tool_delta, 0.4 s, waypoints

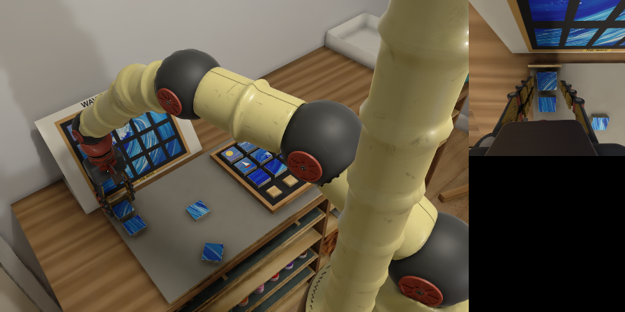R -369 877 718, 0 100 0, 76 0 65, 59. Base. Camera 940, -3 70 71, 100 5 0

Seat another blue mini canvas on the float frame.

R500500524 B500500500
